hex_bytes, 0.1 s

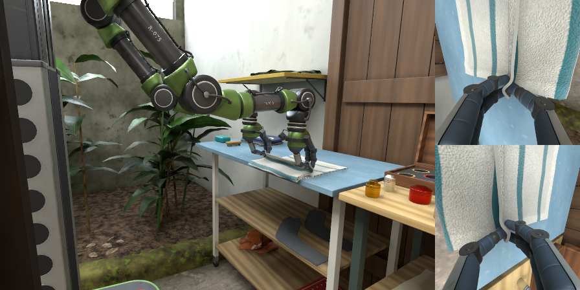R 321 231 901, 46 82 34, 66 -58 49, 0, tips 0 -8 145, 12 3 147, -12 3 147. L 203 230 1101, 53 82 22, -75 57 -32, 0, tips 0 6 145, 12 -5 147, -12 -4 147. Base. Camera 1073, 0 18 98, 100 0 0

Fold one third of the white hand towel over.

800800800800800800FF78008008008008008008008008007FD7FB802800800800FF6800800800800800800800800800800800800
